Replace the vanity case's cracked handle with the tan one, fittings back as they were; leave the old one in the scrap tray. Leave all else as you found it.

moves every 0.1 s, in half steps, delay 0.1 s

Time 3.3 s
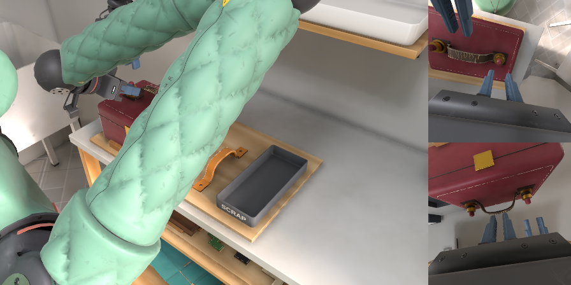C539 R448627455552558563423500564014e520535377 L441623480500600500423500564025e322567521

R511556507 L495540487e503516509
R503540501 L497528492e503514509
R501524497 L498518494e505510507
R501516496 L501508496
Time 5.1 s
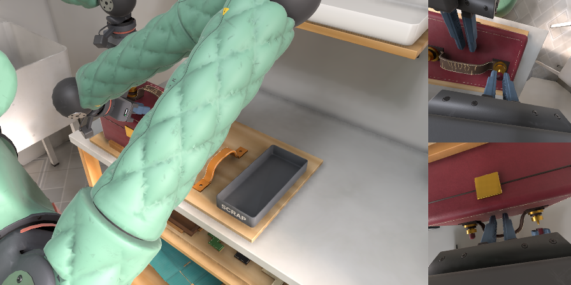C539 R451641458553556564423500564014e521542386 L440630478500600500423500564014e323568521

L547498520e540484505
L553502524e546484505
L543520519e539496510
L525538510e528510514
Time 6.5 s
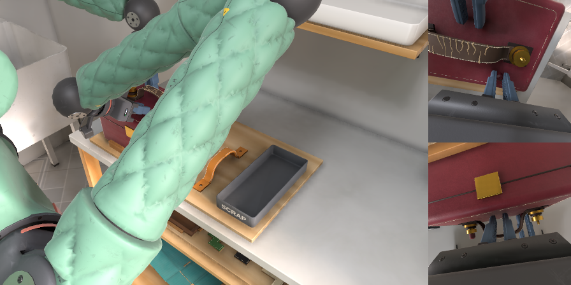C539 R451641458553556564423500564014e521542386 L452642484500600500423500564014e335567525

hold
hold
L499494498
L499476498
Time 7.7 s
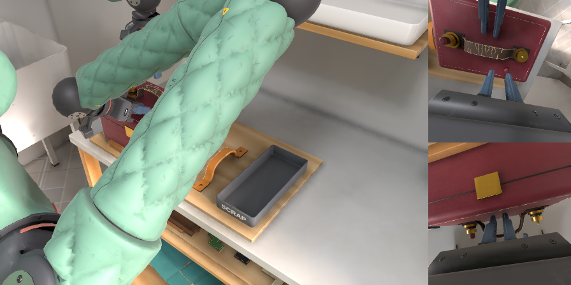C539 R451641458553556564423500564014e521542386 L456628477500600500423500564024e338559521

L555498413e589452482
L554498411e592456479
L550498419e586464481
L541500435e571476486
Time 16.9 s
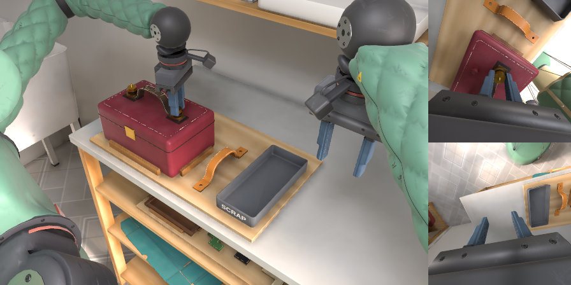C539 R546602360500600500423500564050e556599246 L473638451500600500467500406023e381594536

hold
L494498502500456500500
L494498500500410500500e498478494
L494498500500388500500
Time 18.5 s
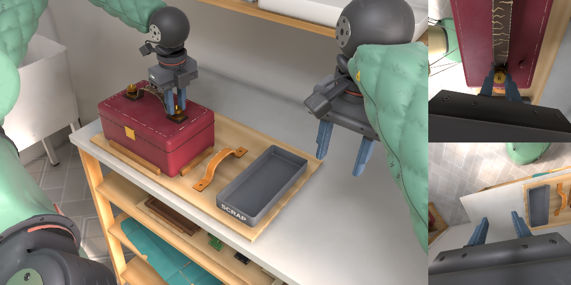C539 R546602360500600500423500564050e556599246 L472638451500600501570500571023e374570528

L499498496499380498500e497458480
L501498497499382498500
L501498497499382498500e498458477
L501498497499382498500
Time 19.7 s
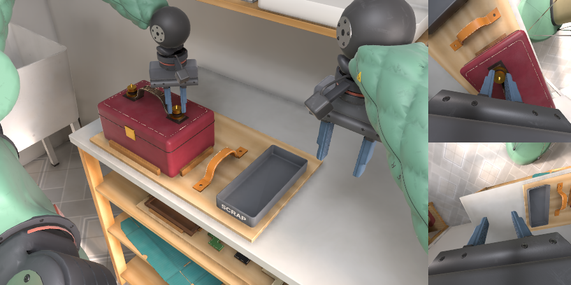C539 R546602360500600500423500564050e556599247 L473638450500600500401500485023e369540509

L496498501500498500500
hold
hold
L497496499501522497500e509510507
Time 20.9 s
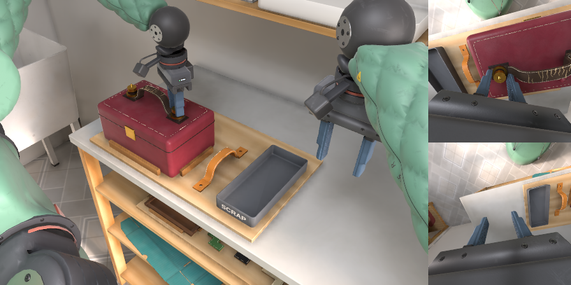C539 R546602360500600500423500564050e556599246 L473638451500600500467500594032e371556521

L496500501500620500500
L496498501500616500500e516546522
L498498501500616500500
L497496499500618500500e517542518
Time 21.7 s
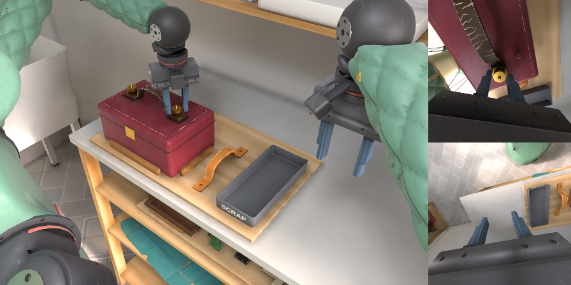C539 R546602360500600500423500564050e556599246 L473638451500600500598500518032e375575530

L496498501500610500500
L497498499500612500500e515536512
L497498499500612500500
L497498499500610500500e513536513
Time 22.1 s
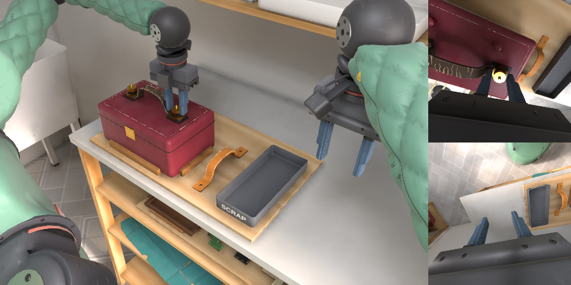C539 R546602360500600500423500564050e556599246 L473638451499600500580500440032e377582533

L498498501500612500500
L498498501499614498500e512540511
L497500499500612500500
L496498499500608500468e513536508
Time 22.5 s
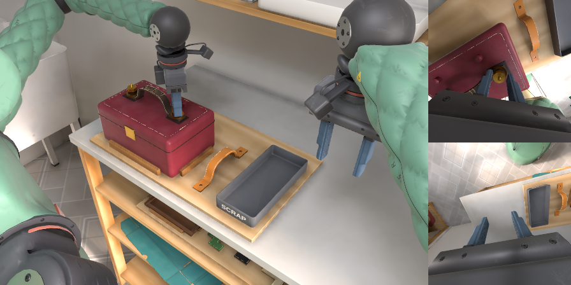C539 R546602360500600500423500564050e556599246 L473638451500600500510500400032e379590535

L496498499500576500500
L497498499500532500500
hold
L497498499500496500500
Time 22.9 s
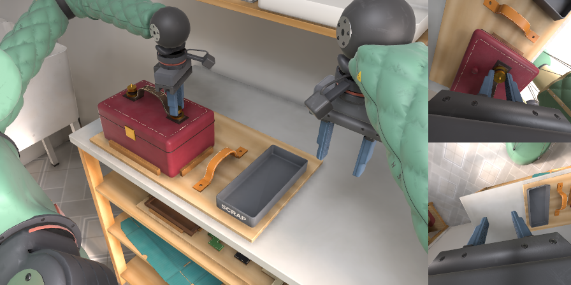C539 R546602360500600500423500564050e556599246 L473638451500600500466500406025e381594536

L497496499500462500500e499490498
L497496499500418500500
L497496499499392498500e492472494
L497496499499388498500
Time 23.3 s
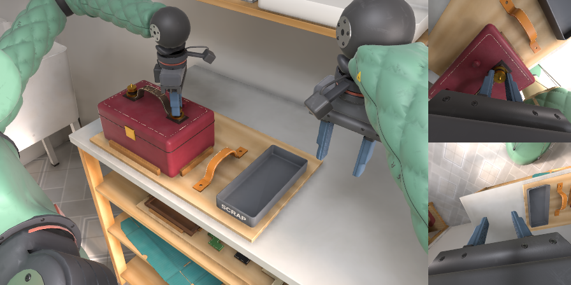C539 R546602360500600500423500564050e556599246 L473638451500600500504500400025e380592535

L497496499500388500500e493466492
L497496499500386500500
L497496499500386500500e493468492
L497496499500386500500
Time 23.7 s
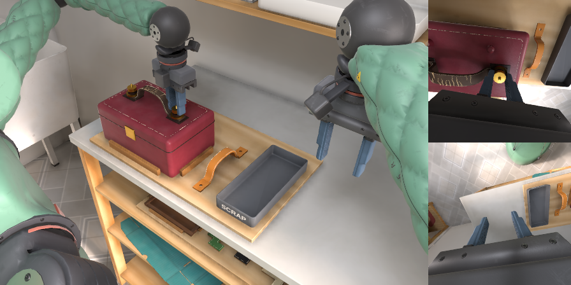C539 R546602360500600500423500564050e556599246 L473638451500600500576500435025e378585533

L497496499500386500500e496466489
L497496499500388500500
L497496499500388500500e495464487
L497496499499390498500
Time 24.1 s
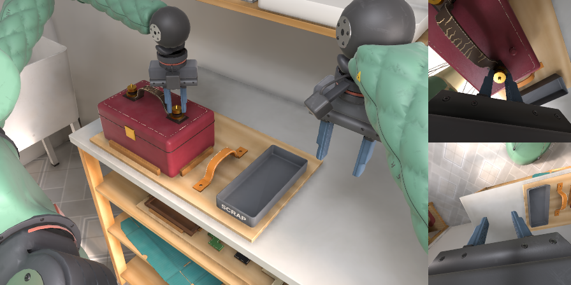C539 R546602360500600500423500564050e556599246 L473638451500600500599500514025e376577531

L497496499500390500500e497464484
L497496499500386500500
L497496499499380498500e497460480
L497496499499380498500
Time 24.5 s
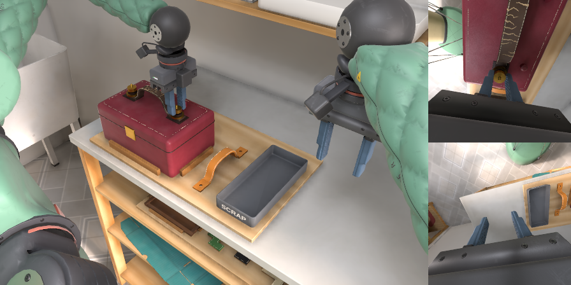C539 R546602360500600500423500564050e556599246 L473638451500600500556500583025e374569528

L497496499500380500500e498456477
L497496499500380500500
L497496499500382500500e500454475
L497496499502382499500
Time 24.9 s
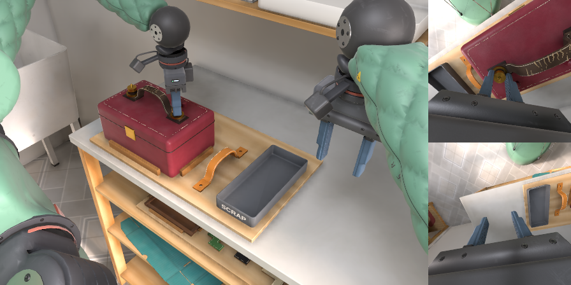C539 R546602360500600500423500564050e556599246 L472638451500600500472500596025e372560523

L497496499502384499500e502452470
L497496499500382500500e501450466
L497496499500380500500
L497496499500382500500e503446459
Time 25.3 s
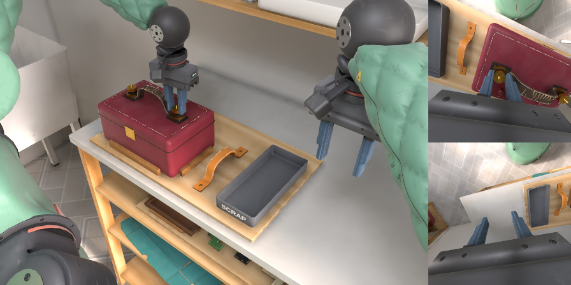C539 R546602360500600500423500564050e556599246 L473638451500600500408500540025e370549516

L497496499500398500510
L497496499500440500507
hold
hold
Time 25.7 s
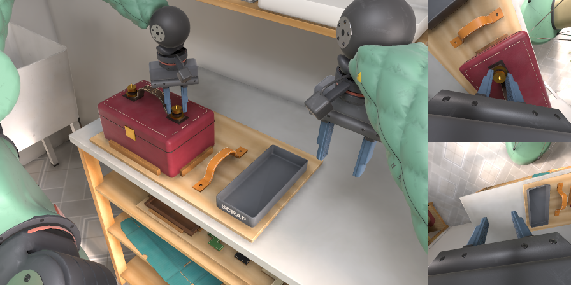C539 R546602360500600500423500564050e556599246 L473637451500600500402500482035e369539509

L496498501
hold
hold
hold
hold
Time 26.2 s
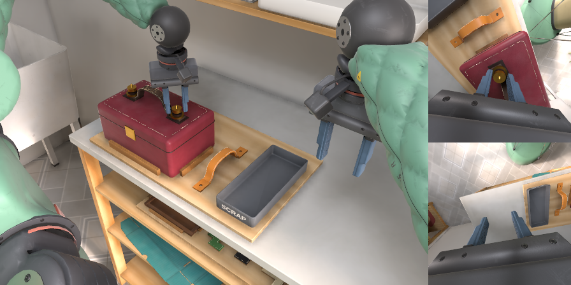C539 R546602360500600500423500564050e556599247 L473637451500600500402500482032e369539509

hold
L498498501500548500500e513524519
L498498501500596500500
L498500501500618500500e516560545
L496498501499616498500
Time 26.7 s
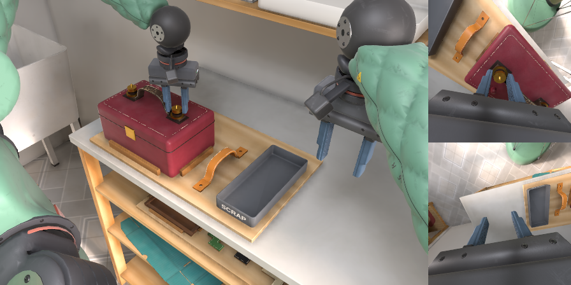C539 R546602360500600500423500564050e556599247 L473637451500600500404500527032e370544513

L496498499500620500500e515554537
L497498499500618500500
L499498498500616500500e518548528
L498498501500618500500
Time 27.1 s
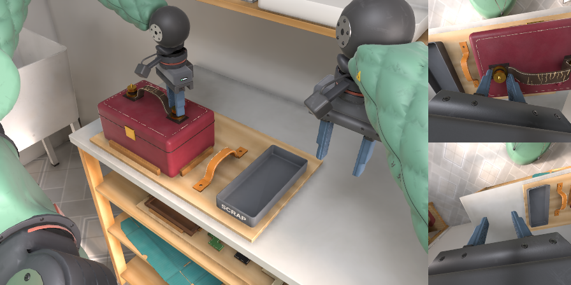C539 R546602360500600500423500564050e556599246 L473637451500600500459500591032e371555521

L496496501500620500500e515552526
L496498499500620500500e515548524
L497498499500618500500
L497498499500618500500e517546519
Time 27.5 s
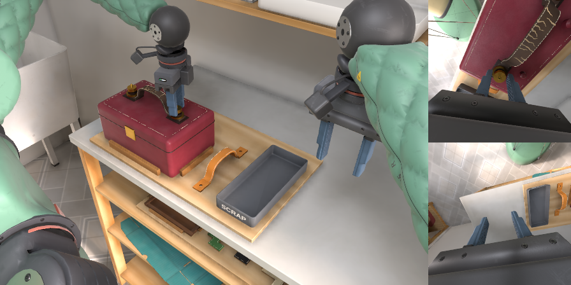C539 R546602360500600500423500564050e556599246 L473637451500600500543500590032e373565526

L498498501500616500500
L498498501500612500500e514540516
L496498501500612500500
L496498499500612500500e515538514
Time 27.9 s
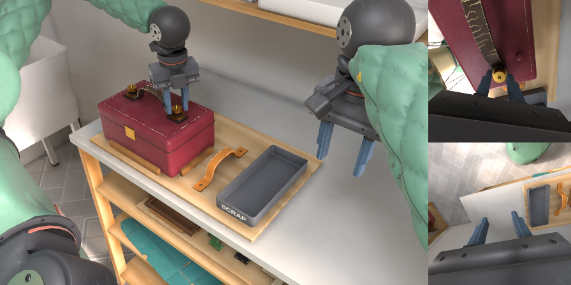C539 R546602360500600500423500564050e556599246 L473637451500600500597500526032e375574530

L496500499500610500500
L497498499500612500500e517540513
L498498501500612500500e515538512
L498498501500612500500
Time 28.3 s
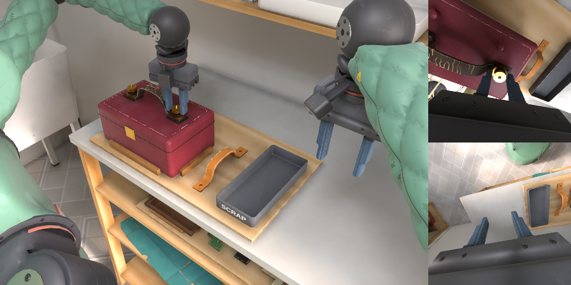C539 R546602360500600500423500564050e556599246 L473637451500600500584500446032e377582533

L497498499500610500500e516536509
L497498499500612500500
L496498499500614500500e515536507
L496498501500612500500
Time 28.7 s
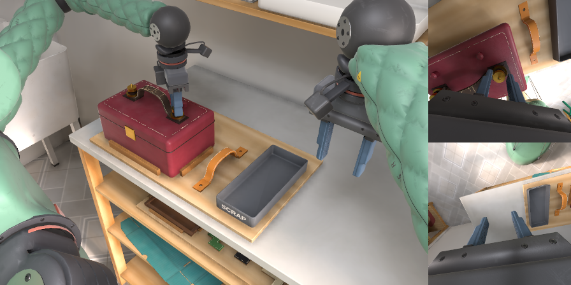C539 R546602360500600500423500564050e556599246 L473637451500600500517500402032e379589535

L498496501500590500468e511528507
L498498501500546500500
L497498499500514500500
hold
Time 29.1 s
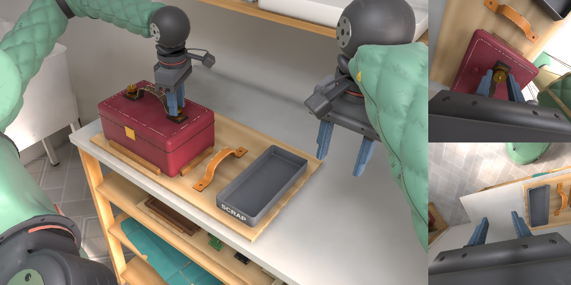C539 R546602360500600500423500564050e556599246 L473637451500600501466500406032e381594536

hold
L496498501
hold
hold
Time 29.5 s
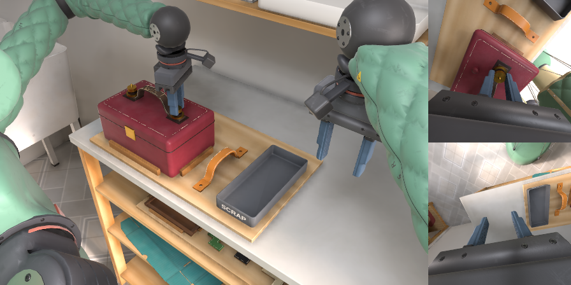C539 R546602360500600500423500564050e556599246 L473637451500600501466500406023e381594536

L496498499500478500500
L496498499500436500500
L496498499499402498500e495476493
L496498499499388498500
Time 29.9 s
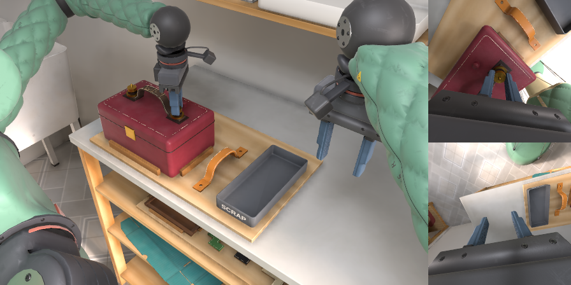C539 R546602360500600500423500564050e556599246 L473637451500600500496500400023e381593536

L496498499500386500500e495468491
L496498499500388500500
L497498499500386500500e497468491
L497498499500386500500
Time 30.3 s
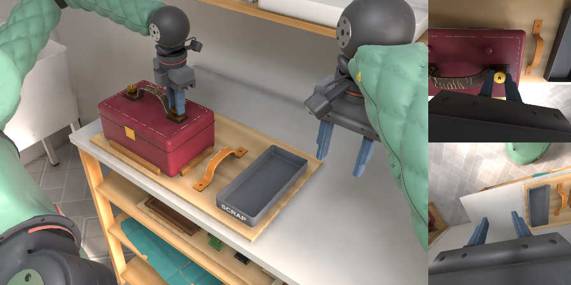C539 R546602360500600500423500564050e556599246 L473637451500600500571500429023e378586534

L497498497500386500500e495466491
L497498497500388500500
L497498497500386500500e497462486
L497498499499388498500
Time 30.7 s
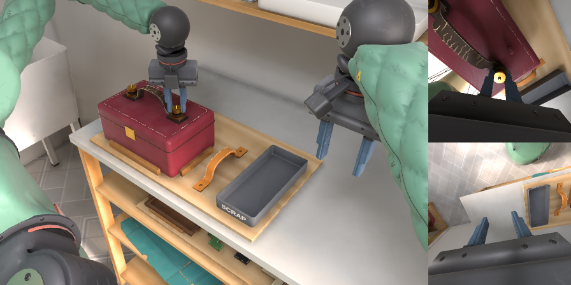C539 R546602360500600500423500564050e556599246 L473637451500600501600500504023e376578531

L497498499499386498500e495466485
L497498499499384498500
L497498499499382498500e496460482
L499498498499382498500
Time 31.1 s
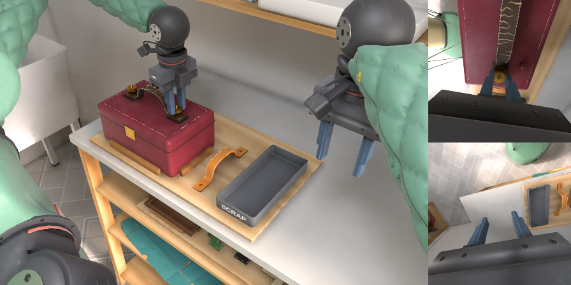C539 R546602360500600500423500564050e556599246 L472637451500600500563500577023e374570528

L499498498499380498500e499458479
L499498498499384498500
L499498498500384500500e498456475
L497498499500384500500
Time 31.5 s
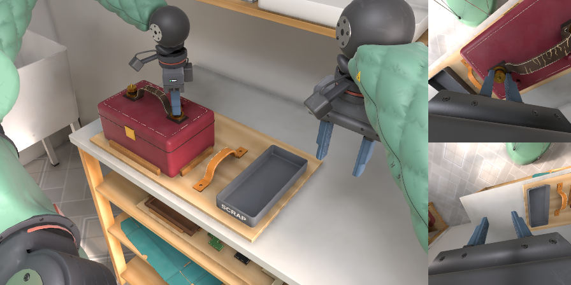C539 R546602360500600500423500564050e556599246 L472637451500600500480500598023e372561524

L497498499499384498500e498454471
L498498501501380497500
L498498501502382499500e503448465
L498498501500380500500e503446461
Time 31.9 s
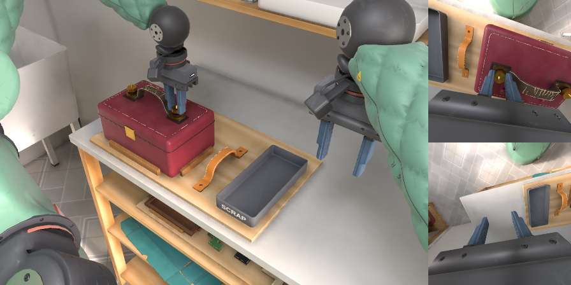C539 R546602360500600500423500564050e556599246 L473637451500600500412500548023e370550518

L498498501500386500510
L498498501500420500509
L498498501500466500500
hold
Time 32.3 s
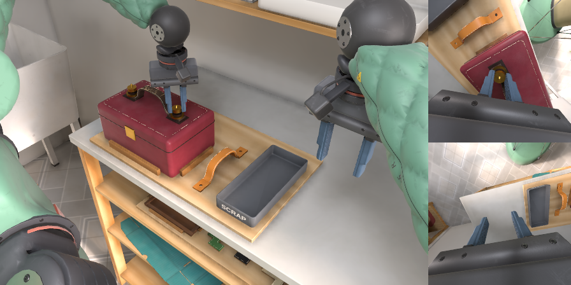C539 R546602360500600500423500564050e556599247 L473637451500600500402500483032e369540510

L496498499502504499500
L496496499502540499500e510516511
L497496499500586500500
L498498501498612501500e514558542
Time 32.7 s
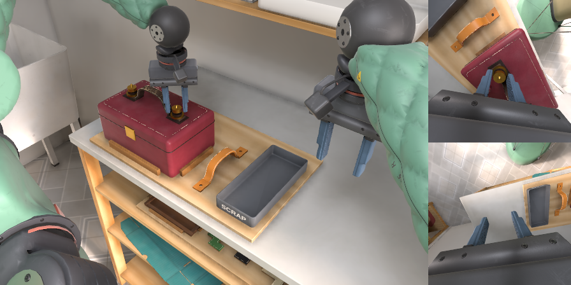C539 R546602360500600500423500564050e556599247 L473637451500600501400500502032e369541511

L497500503500616500500
L496498499500616500500e517554536
L497498499500618500500
L497498499500618500500e517552530
